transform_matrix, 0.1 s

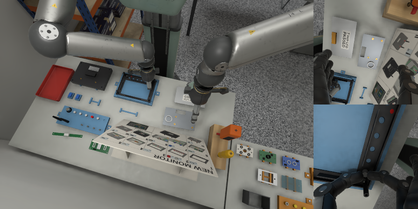R 251 20 23, -7 -1 -100, -94 -34 7, 6, tips 0 -13 129, 23 89 139, 0 10 131, -23 89 139. L 383 261 186, -1 1 -100, 98 19 -1, 126, tips 0 76 145, 23 -74 147, 0 -74 147, -23 -74 147. Base. Camera 642 184 789, -33 -11 -94, -26 97 -2
right matrix: 0.345 -0.936 -0.068 0.251 -0.939 -0.345 -0.015 0.020 -0.009 0.069 -0.998 0.023; gripper: 0.006; thumb: 0.000 -0.013 0.129; index: 0.023 0.089 0.139; middle: 0.000 0.010 0.131; ring: -0.023 0.089 0.139
left matrix: -0.188 0.982 -0.010 0.383 0.982 0.188 0.007 0.261 0.009 -0.009 -1.000 0.186; gripper: 0.126; thumb: 0.000 0.076 0.145; index: 0.023 -0.074 0.147; middle: 0.000 -0.074 0.147; ring: -0.023 -0.074 0.147
base: 0.000 0.000 0.000

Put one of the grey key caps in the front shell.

right matrix: 0.345 -0.936 -0.068 0.251 -0.939 -0.345 -0.015 0.020 -0.010 0.069 -0.998 0.024; gripper: 0.003; thumb: 0.000 -0.013 0.128; middle: 0.000 0.008 0.131
left matrix: -0.188 0.982 -0.009 0.383 0.982 0.188 0.008 0.261 0.009 -0.008 -1.000 0.186
